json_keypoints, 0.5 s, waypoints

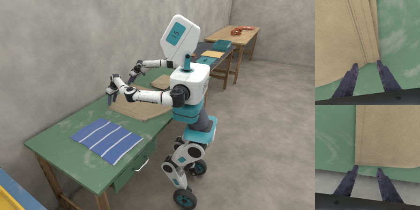R 753 -346 844, 52 -7 -85, 14 99 0, 51. L 692 67 847, 34 -5 -94, 14 99 0, 50. Base. Camera -265 1187 1681, 36 -77 -52, -91 -41 -2
{"right": {"points": [690.3, -337.4, 945.9, 748.4, -380.7, 844.0, 758.0, -310.8, 844.1]}, "left": {"points": [652.0, 73.1, 959.4, 697.2, 102.0, 846.5, 687.7, 32.7, 846.7]}, "base": [0.0, 0.0, 0.000]}

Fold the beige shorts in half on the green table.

{"right": {"points": [693.6, -337.3, 925.2, 752.3, -381.1, 823.8, 761.9, -311.2, 823.7]}, "left": {"points": [655.9, 70.8, 932.9, 701.4, 99.7, 820.1, 691.9, 30.5, 820.2]}, "base": [-0.2, 0.0, 0.000]}
